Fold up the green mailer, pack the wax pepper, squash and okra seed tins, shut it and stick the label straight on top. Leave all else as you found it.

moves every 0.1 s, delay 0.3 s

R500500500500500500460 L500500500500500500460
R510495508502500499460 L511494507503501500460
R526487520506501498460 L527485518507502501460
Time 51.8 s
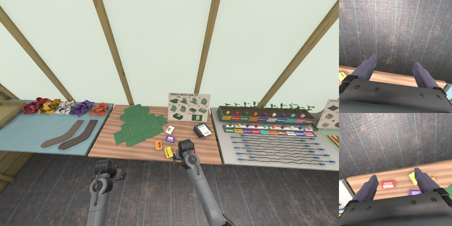C547 R518698324500600500400500506094e545646238 L417704300500600500400500506094e433656211

R538481528509501497500 L539479525509502501500
R540480530509501496500 L541478526509503500460
R537481529509501496460 L540478525509503500460
R537481529509501497460 L539478526510502501460
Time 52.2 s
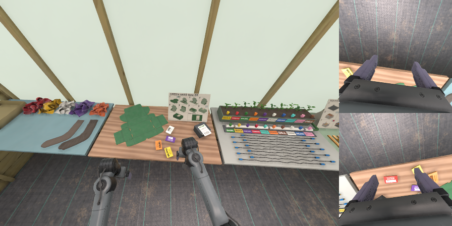C547 R528693332503600508400502507079e549646240 L428698307499600509400498508074e432656212

R538480529509501497460 L539478526510503501460
R538480529509501496465 L540478525510503500469
R538481529509501496500 L540478525510503500500
R538480529510500496500 L540478525509503500500
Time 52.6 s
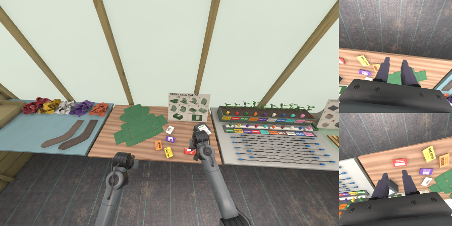C547 R545684345508597521401506509021e557643245 L445688318498597523401495512017e430656219

R538480528510501497500 L540478526509503500500
R538480528509501497500 L541477526510503500500
R538480529509501496500 L540478525510503500500
R537480529509501496500 L539477525510503501500
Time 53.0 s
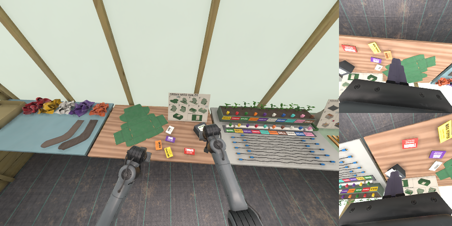C547 R564674359515592536401511512000e564639250 L466677331499592539402492516000e428653230

R537480528509501497500 L540477525510503501500
R537480528509501497500 L540477525509503500500
R539479528509501496500 L540477524509503500500
R538479528509500496500 L541477524510503500500
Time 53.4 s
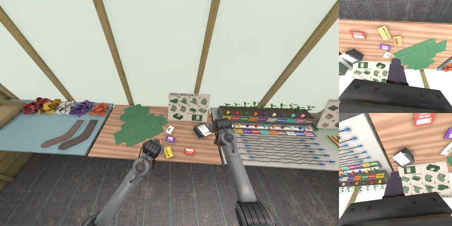C547 R581665372520585548402514515000e571634255 L484667342499585553403488519000e428647245

R538479528510501497500 L540477525510502500500
R537480528510501497500 L540477525510503501500
R538480528509501496500 L540476525509503501500
R537479528509501496500 L540477524509503500500
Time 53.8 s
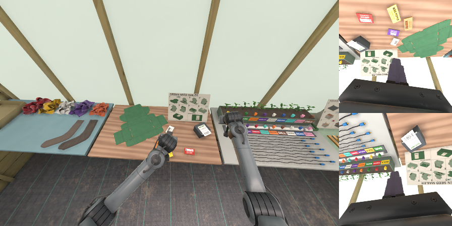C547 R596657383524578558403517518000e577626262 L499658352501578563403485520000e434639259

R527484520507501498500 L529483517507502500500
R511494508503500499500 L512493507503501500500
hold
hold
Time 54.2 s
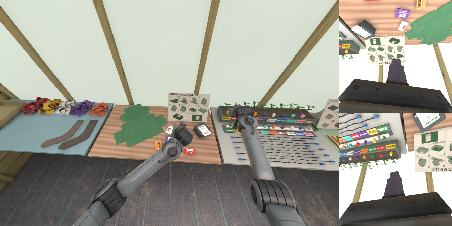C547 R612648394529569567404519522000e581615268 L516649362503569573404481521000e443629268

R500499500
B501503501
B502510502
B504519504
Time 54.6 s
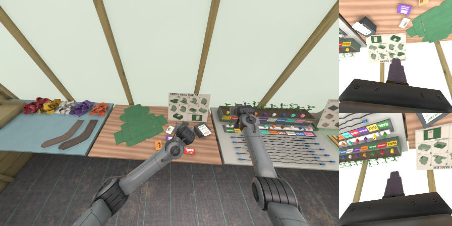C547 R612648395529568567404519522000e581614268 L516648362503568573404481522000e444629269

B507529506
B509537508
B510545510
B511552512
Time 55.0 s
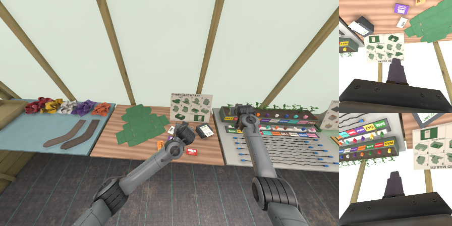C547 R612648395529568567404519522000e583614267 L516649362503568573404481522000e446629268

B512557513
B513561513
B514564514
B514565514
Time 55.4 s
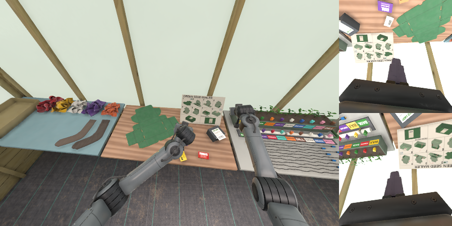C547 R612648395529568567404519522000e585614267 L516648362503568573404481522000e448629268

B514564514
B514563514
R501500500 B513560514
B512555512
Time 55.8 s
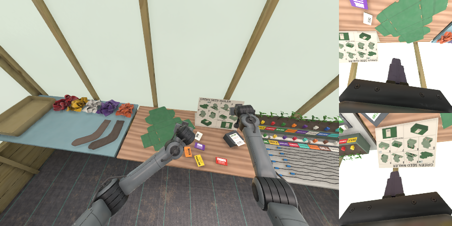C547 R612648395529568567404519522000e585614267 L516648362503568573404481522000e448629268

B511549511
B509543510
B507535508
B506526505
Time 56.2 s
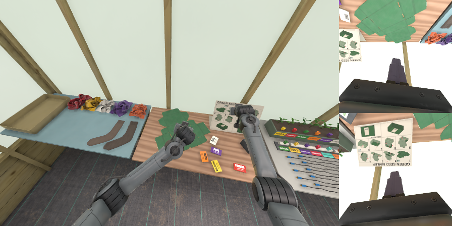C547 R612649395529568567404519522000e581614268 L516648362503568573404481522000e444629269

B504516503
B501507502
hold
L501500499
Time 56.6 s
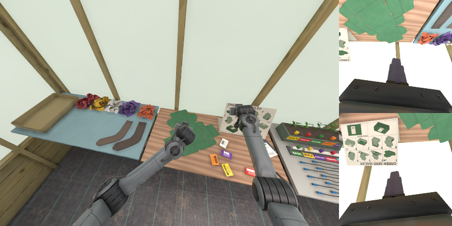C547 R612648395529568567404519522000e581614268 L516648362503568573404481522000e444629268

hold
hold
hold
hold
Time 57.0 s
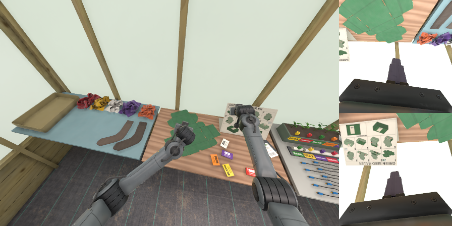C547 R612648395529568567404519522000e581614268 L516648362503568573404481522000e444629269

hold
R500503500 L500503500
R500507500e500507500 L500507500e500507500
R500511500e500513500 L500511500e500512500
R500514500e500516500 L500514500e500515500
R500516500e500517500 L500516500e500517500
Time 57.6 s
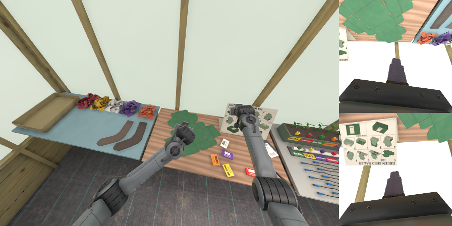C547 R612649395529568567404519522000e581614268 L516649362503568573404481522000e444629268

R500520500e500519500 L500520500e500519500
R500524500e500520500 L500524499e500521499
R500525500e500521500 L500526500e500522499
R500523500e500521500 L500524500e500521500
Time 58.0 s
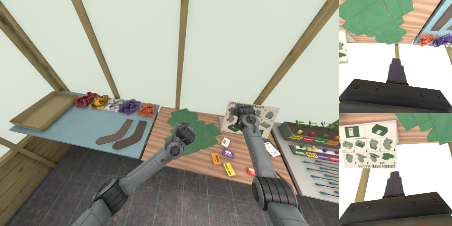C547 R612649395529568567404519522000e581614268 L516649362503568573404481522000e444629269

R500521500e500521500 L500520500e500520500
R500519500e500520500 L500519500e500520500
R500519500e500520500 L500519500e500520500
R500520500e500520500 L500520500e500520500
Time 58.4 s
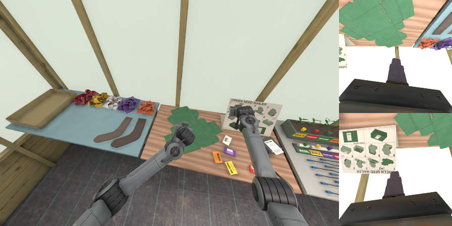C547 R612650395529568567404519522000e581614268 L516650362503568573404481522000e444629268

R500520500e500520500 L500519500e500520500
R500520500e500520500 L500520500e500520500
R500519500e500520500 L501520500e500520500
R500519500e500520500 L500519500e500520500
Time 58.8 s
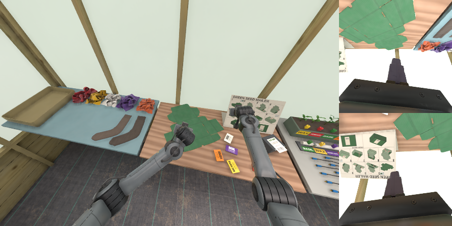C547 R612650395529568567404519522000e581615268 L516650362503568573404481522000e444630268

R500520500e500520500 L500520500e500520500
R500520500e500520500 L500520500e500520500
R500519500e500520500 L500519500e500520500
R500520500e500520500 L500520500e500520500
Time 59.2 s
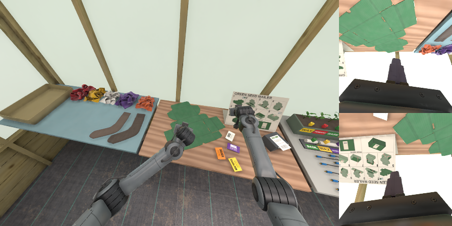C547 R612650395529568567404519522000e581614268 L516650362503568573404481522000e444629268

R500520500e500520500 L500520500e500520500
R500519500e500520500 L500519500e500520500
R500520500e500520500 L500520500e500520500
R500519500e500520500 L500520500e500520500
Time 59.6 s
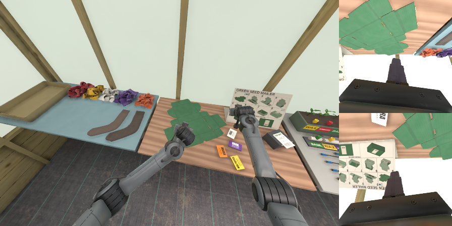C547 R612650395529568567404519522000e581616268 L516650362503568573404481522000e444630268

R500520500e500520500 L500520500e500520500
R500521500e500520500 L500520500e500520500
R500520500e500520500 L500520500e500520500
R500519500e500520500 L500520500e500520500
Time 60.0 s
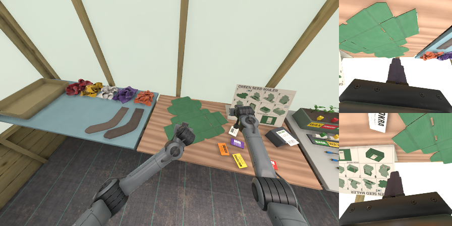C547 R612650395529568567404519522000e581614268 L516650362503568573404481522000e444629268

R500519500e500520500 L500519500e500520500
R500520500e500520500 L500519500e500520500
R500521500e500520500 L500521500e500520500
R500520500e500520500 L500520500e500520500
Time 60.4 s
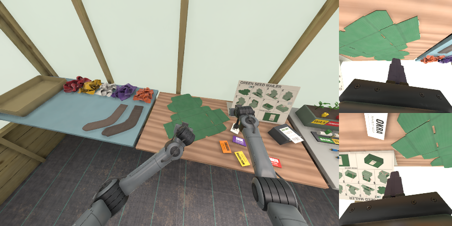C547 R612650395529568567404519522000e581614268 L516650362503568573404481522000e444629268

R500519500e500520500 L500520500e500520500
R500519500e500520500 L500519500e500520500
R500518500e500520500 L500518500e500520500
R500515500e501519500 L500515500e500519501
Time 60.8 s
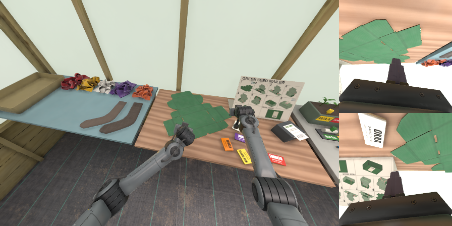C547 R612650395529568567404519522000e581614268 L516650362503568573404481522000e444629268

R500511500e501516500 L500511500e500515501
R500507500e500509500 L500507500e500509501
Re500503500 Le500504500
R500502500
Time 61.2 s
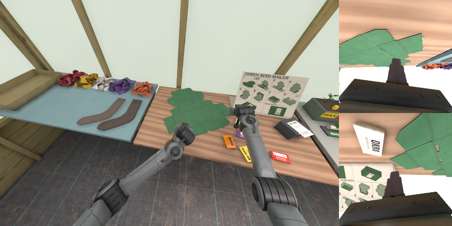C547 R612648395529568567404519522000e581614268 L516648362503568573404481522000e444629269

hold
hold
hold
R499514502 L499515500
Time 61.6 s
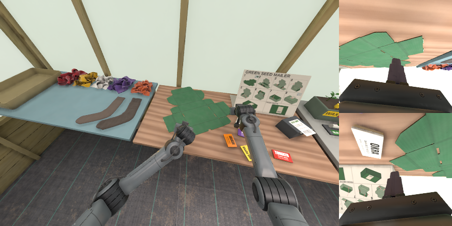C547 R612648395529568567404519522000e581614268 L516648362503568573404481522000e444629269

R498527503 L498528501500499500500
R496531502500499500500 L498532501
R496529502 L498530500
R498522502 L499523500
R500514501 L500515500
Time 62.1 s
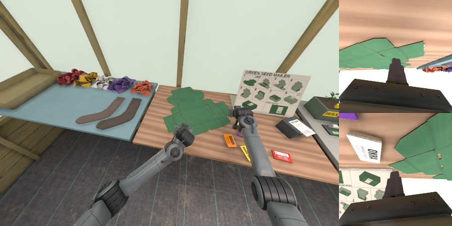C547 R611656395529568567404519522000e579613270 L516656362502568573404481521000e444631267

R500507500 L501507500
R500503500 L501504500500500500500
hold
hold
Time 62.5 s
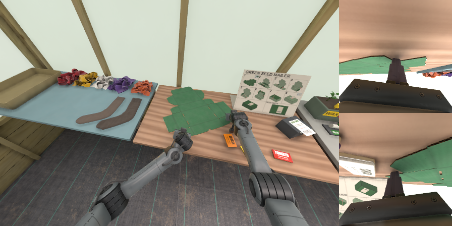C547 R611664396529568567404519521000e578611271 L515664363502568573404481521000e444632266

R496503498 L505503501
R491503496 L507503503
R486503492 L499503502
R481503487 L487503501
R473503482 L477503500
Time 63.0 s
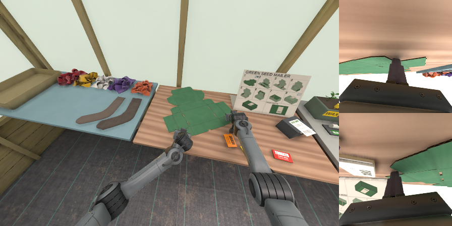C547 R610664396529568568404520521000e578614270 L516664363502568573404481521000e445631266

R468503480 L471503499
R466503480 L470503499
R467503480 L471503499
R467503479 L471503499
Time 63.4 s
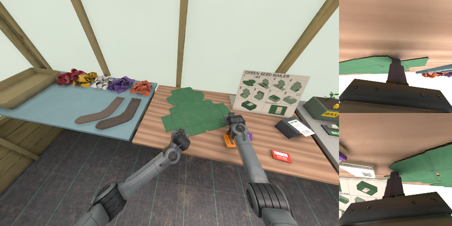C547 R604664390530567568405520522000e577625262 L510664363502568573404481521000e438634264

R467503479 L471503499
R467503479 L471503499
R467503480 L472503499
R467503480 L473503500
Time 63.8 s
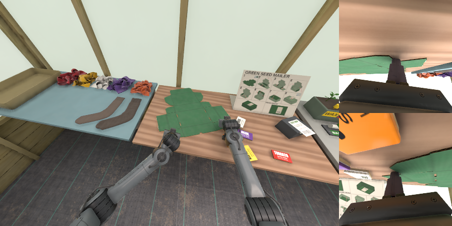C547 R594664382530567568405521522000e576634253 L497664362502568573404481521000e429638260

R466503480 L472504500
R465503481 L472503500
R465503481 L472503500e485503492
R465503480 L472504500e486503492
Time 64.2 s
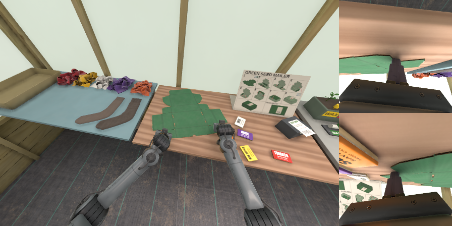C547 R583664374531567568405521522000e576639247 L486664362503568573404481521000e422640256

R465503480 L473504499
R469503478 L477504497
R473503475 L481504494
R476503471 L485504490
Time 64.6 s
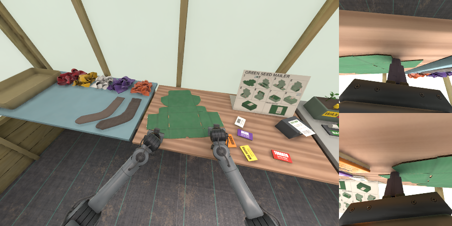C547 R573664366531567568405521523000e578641243 L475664362503568573404482521000e416642251

R480503469 L489504487
R483503467 L492504485
R484503467 L494504484
R484503467 L494504484
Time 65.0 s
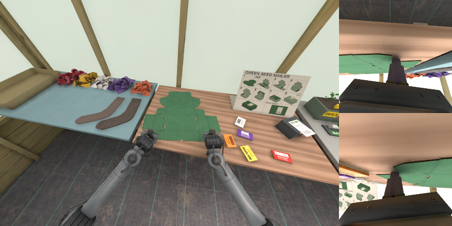C547 R565664356530567568405520522000e582643237 L467664360502568574404481520000e412643247

R484503467 L495504484
R483502467 L495504484
R483502467 L495504484
R484502470 L496504485
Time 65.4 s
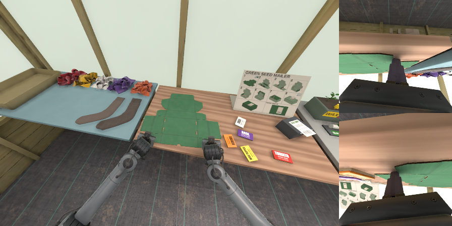C547 R561664342530567568405520522000e591641232 L463664355502567574404481520000e409645243

R487501475 L496503487
R494495483 L495496490
R500487492 L493488496
R505481507499500501500 L497481510499500500500
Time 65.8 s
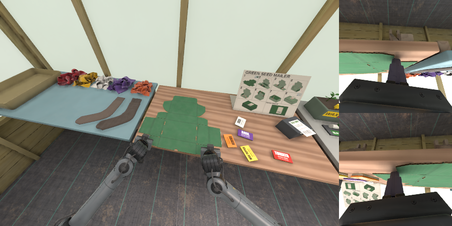C547 R557664331530567568405520522000e601635234 L461664351502567574404481520000e406645239

R507481523498500501500 L503481524498499500500
R508488537496500501500 L507487538496499501500
R510496545495501501500 L508495546495499501500
R510499548495501501500 L510498549495499501500
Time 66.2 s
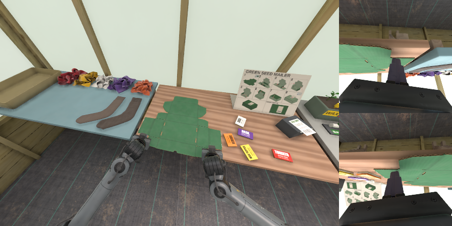C547 R558658333529569567404520521000e598637235 L459659353502569573404481521000e412646243

R510499549496501501500 L511499549496499501500
R511498550496501501500 L511498549496499501500
R510498549496501501500 L510499548495499501500
R509498545496501501500 L509499544496499501500
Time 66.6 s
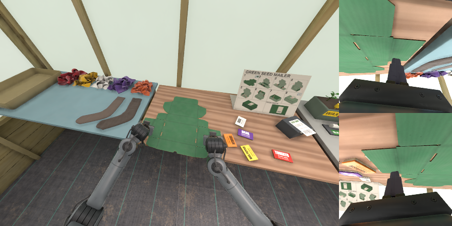C547 R562656352528574561404519521000e578641243 L464656373500574567404481521000e426637261

R508498540497501500500 L508499540497499501500
R506498530498500500500 L506499530497500501500
R503498515 L502499514
hold
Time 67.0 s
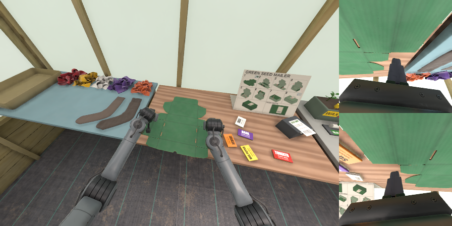C547 R567656374528579555404519521000e566632258 L469656396498579562404481520000e438619277

hold
hold
hold
hold
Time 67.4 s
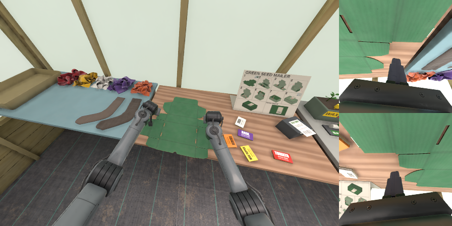C547 R568656378527580554404519520000e564629261 L469656399498580560404481521000e441613281

R501498501 L500499501
R501499501
L501500501
hold
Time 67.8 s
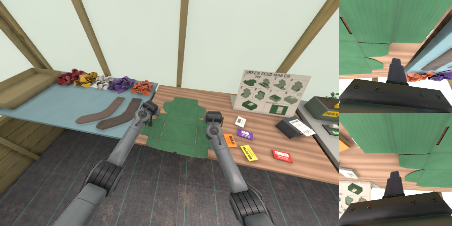C547 R568655378527579554404519521000e564629261 L469656400497579561404481521000e441613281

hold
R500502499 L500502500
R501513497 L502513502
R502524496 L503523503
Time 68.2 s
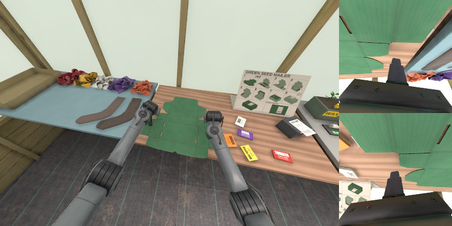C547 R568655379528579554404519521000e564629262 L469656400497579561404481521000e441612281

R501523496 L502521501
R499515498 L501514500
R495507501 L504507500
R492502502 L507502498
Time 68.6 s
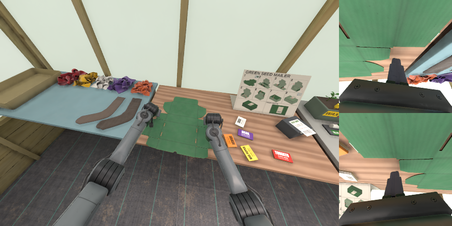C547 R569662378528579554404519521000e564631259 L470662401497580561404481521000e443611282

R492502498 L506502492
R492502492 L501502486
R491502488 L499502482
R491502488 L498502482
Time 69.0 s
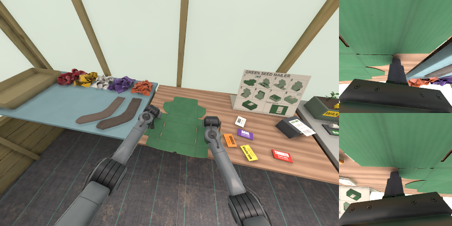C547 R567664377528579554404520521000e563631259 L471664400497579561404480520000e443613280

R493502492 L500502487
R494502495
L503502496499500499500
hold
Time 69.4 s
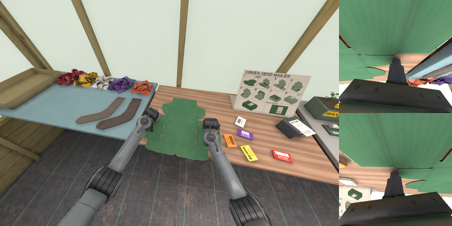C547 R566664374529579555404520521000e565634256 L470664394497579561404480520000e438621276

R495502498499500502500
R494502499500499506500 L504503497498500495500
R494502500500499509500 L505503498496500491500
R494502501500499511500 L506503498496501490500
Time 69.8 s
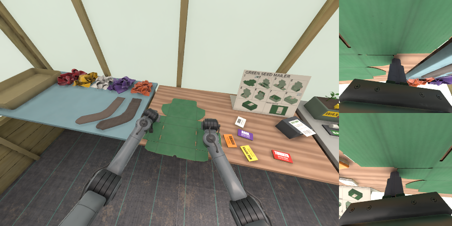C547 R566664373529579555404520521000e564634256 L469664394497579561404480520000e438621275

R493502502501499511500 L507502498497501490500
R493498502501499507500 L507499498
R492494502 L508495498499501497500
R491489502 L509489498499501498500
